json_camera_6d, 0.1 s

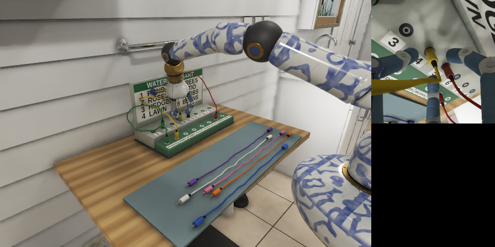R -22 -45 950, 9 77 63, 36 -62 70, 41, tips 0 -30 147, 24 14 146, -24 14 146. Base. Camera 446, -1 -91 -42
{"arm": {"position": [-0.022, -0.045, 0.950], "rotation": [-0.927, -0.165, 0.337, 0.363, -0.616, 0.699], "gripper": 0.041, "thumb": [0.000, -0.030, 0.147], "index": [0.024, 0.014, 0.146], "middle": [-0.024, 0.014, 0.146]}, "base": [0.000, 0.000, 0.000]}

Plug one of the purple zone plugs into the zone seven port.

{"arm": {"position": [-0.022, -0.068, 0.939], "rotation": [-0.927, -0.175, 0.332, 0.366, -0.616, 0.697], "gripper": 0.044, "thumb": [0.000, -0.031, 0.146], "index": [0.026, 0.015, 0.146], "middle": [-0.026, 0.015, 0.146]}, "base": [0.000, 0.000, 0.000]}
